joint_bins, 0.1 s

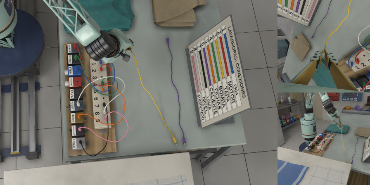R joints 46 40 88 37 61 -9, 742 -476 178, 35 39 -85, -75 -43 -51, 11. Torso joints 13. Base. Camera 645 -1233 1686, 7 33 -94, 99 -11 4

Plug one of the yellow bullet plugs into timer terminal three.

129 124 133 125 121 115 0 128 128 128 128
